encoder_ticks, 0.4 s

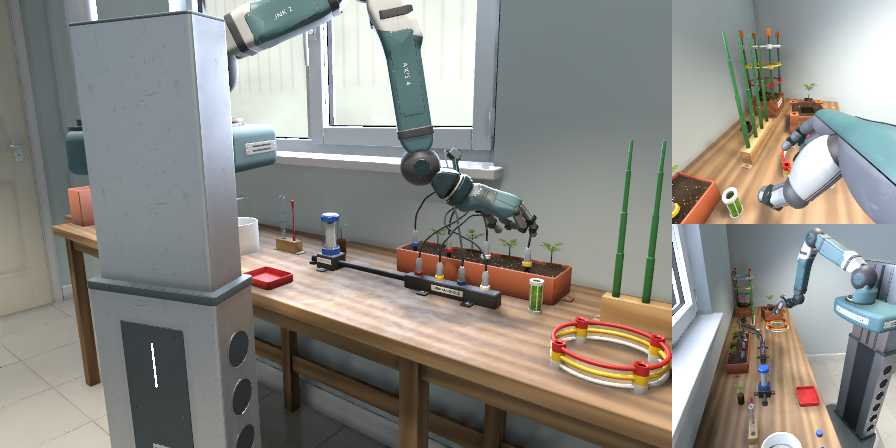R joints 73 57 114 -47 55, 269 -553 213, 61 -31 -73, -40 -91 5, 38, tips 15 10 124, 15 83 125, 6 43 74. Torso joints 793. Base. Camera -791 -603 459, 90 37 -22, 37 -93 -2
2876,2691,3345,1512,2675,38,15,10,124,15,83,125,6,43,74,793,0,0,2048

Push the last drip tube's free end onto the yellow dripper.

done
